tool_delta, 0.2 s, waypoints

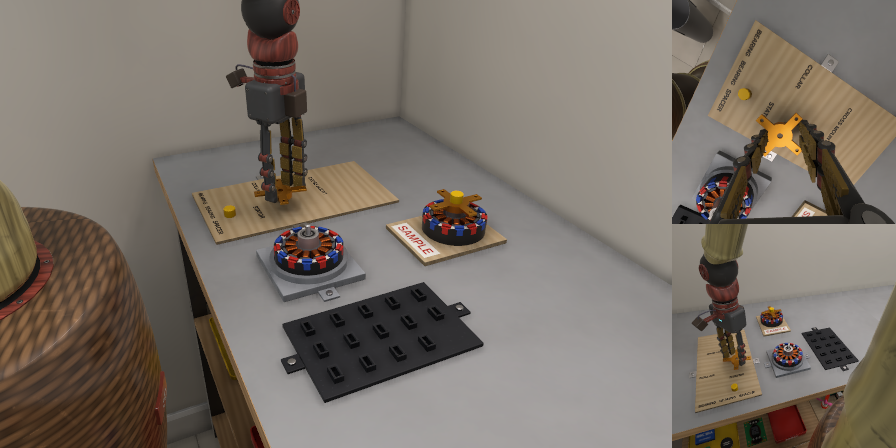R -94 418 838, 0 100 1, 52 -1 85, 49. Camera 471, 0 51 86, 100 1 0

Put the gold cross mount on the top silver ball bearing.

R394411446501500481491
